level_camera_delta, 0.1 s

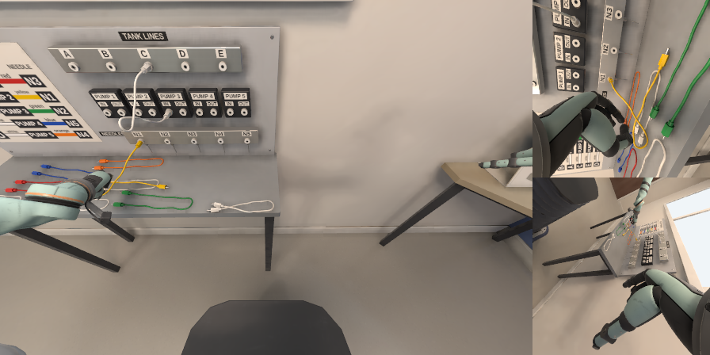R 442 226 213, 12 88 45, -97 0 26, 60, tips 13 -11 103, 13 89 104, 5 36 63. L -488 426 319, -54 81 21, -10 19 -98, 0, tips 15 -31 90, 16 -49 92, 6 -36 62. Base. Head 0 43. Camera 1380, 0 76 65, 100 0 0

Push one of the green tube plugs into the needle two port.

R500500501500500500501t500500500i501500500m500499500 L496522540501503503500t500499499i500500500m500500500 B500500500
